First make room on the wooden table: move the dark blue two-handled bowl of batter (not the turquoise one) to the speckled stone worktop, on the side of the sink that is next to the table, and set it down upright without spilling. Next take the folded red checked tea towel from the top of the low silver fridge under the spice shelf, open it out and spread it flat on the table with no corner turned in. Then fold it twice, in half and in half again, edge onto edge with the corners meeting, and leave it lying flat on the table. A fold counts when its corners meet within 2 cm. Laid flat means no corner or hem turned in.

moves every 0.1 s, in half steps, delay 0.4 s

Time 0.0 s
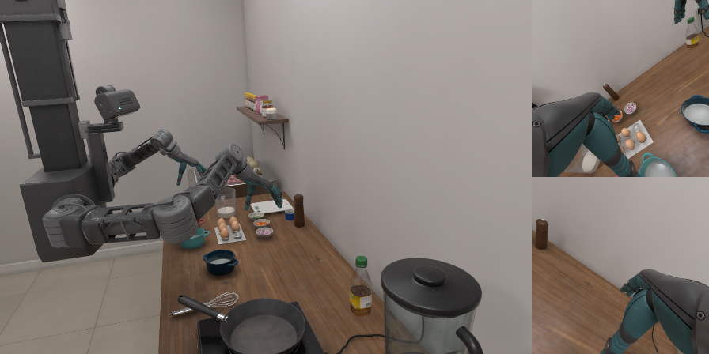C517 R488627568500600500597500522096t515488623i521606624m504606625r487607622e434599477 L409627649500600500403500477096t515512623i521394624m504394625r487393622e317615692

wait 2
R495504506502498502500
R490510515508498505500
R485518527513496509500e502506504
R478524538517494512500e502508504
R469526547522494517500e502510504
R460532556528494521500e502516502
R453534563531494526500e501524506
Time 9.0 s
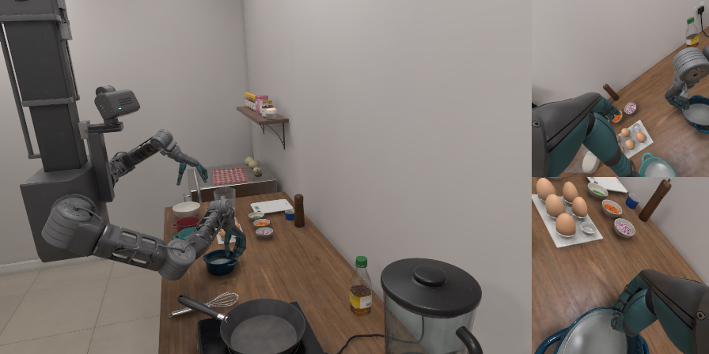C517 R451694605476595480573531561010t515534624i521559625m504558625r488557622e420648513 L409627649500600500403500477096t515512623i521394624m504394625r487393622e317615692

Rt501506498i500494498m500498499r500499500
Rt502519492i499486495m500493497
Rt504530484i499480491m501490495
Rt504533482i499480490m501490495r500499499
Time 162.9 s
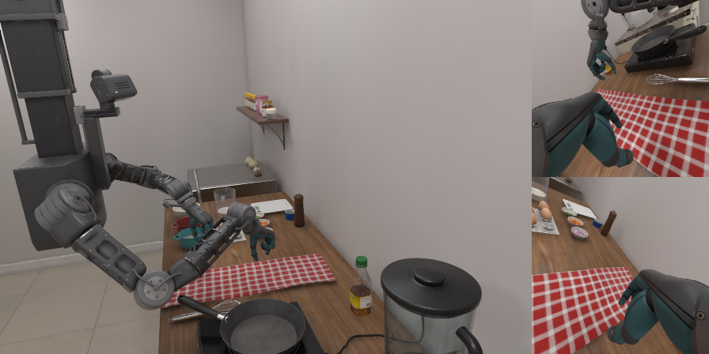C517 R486669555498600500567501574027t515518624i515576625m507543574r490540566e413649474 L427669590500600500410500543027t515482625i515424626m506457574r490459566e353627676

R500500502
hold
hold
L500500500
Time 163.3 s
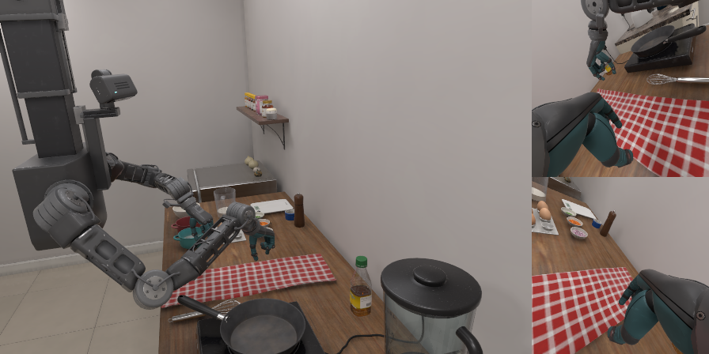C517 R486669555499600500567501574027t515518624i515576625m507543574r490540566e412649474 L427669590500600500410500543027t515482625i515424626m506457574r490459566e354627676

hold
hold
hold
R500502500e498496500 L500502500e498496500
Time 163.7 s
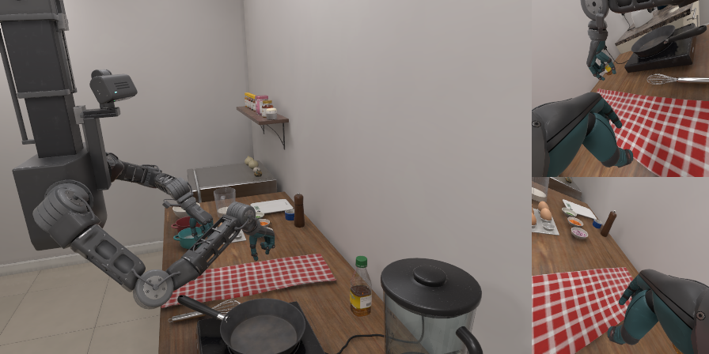C517 R486669555499600500567501574027t515518624i515576625m507543574r490540566e412649474 L427669590500600500410500543027t515482625i515424626m506457574r490459566e353627676

Re496490500 Le498492498
Re494484499 Le496486498
Re492480499 Le494482497
Re490476499 Le494478495
Re488472501 Le492474495
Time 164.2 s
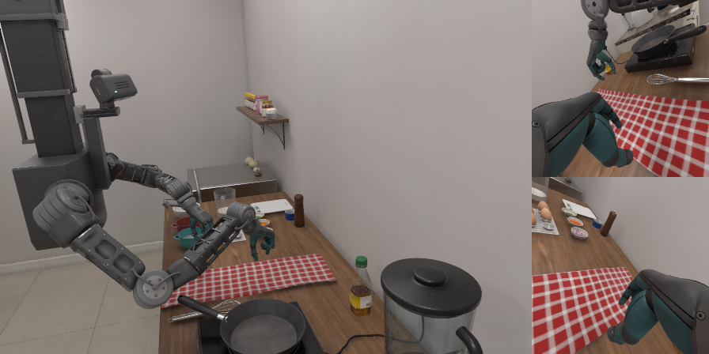C517 R486670555499600500567501574027t515518624i515576625m507543574r490540566e412648474 L427669590500600500410500543027t515482625i515424626m506457574r490459566e353626676

Re488470501 Le492472495
Re488468501 Le492472495
Re488468501 Le495472493
Re488466501 L500500498e495472493
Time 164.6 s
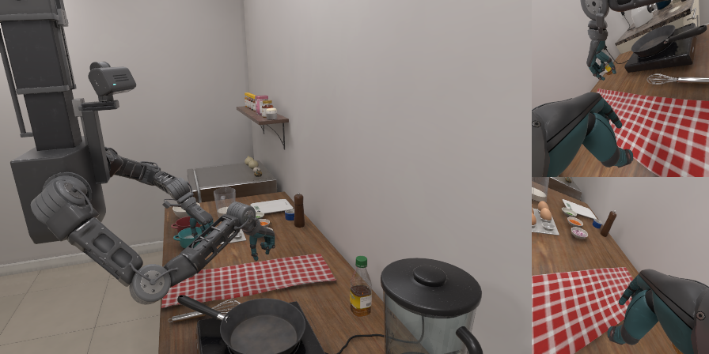C517 R486670555499600500567501574027t515518624i515576625m507543574r490540566e410643474 L427669590500600500410500543027t515482625i515424626m506457574r490459566e352622675

Re490468501 Le495472493
R500500500e492470501 L500500500e494474495
Re492474501 Le494478495
Re494480501 Le496482496
